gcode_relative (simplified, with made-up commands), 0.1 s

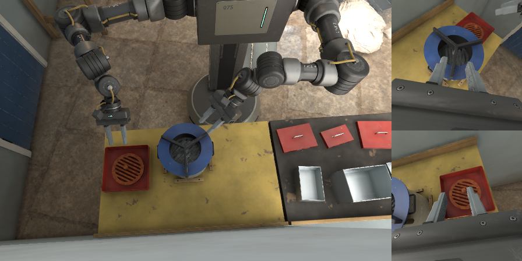R 565 -486 198, 73 1 -68, 2 -100 0, 40. L 536 -157 250, 41 -65 -64, -85 -53 -1, 38. Base. Camera 860 -179 1065, -35 -2 -94, 3 100 -3

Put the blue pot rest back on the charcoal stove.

T2 G91 G1 X-4.2 Y6.0 Z12.3
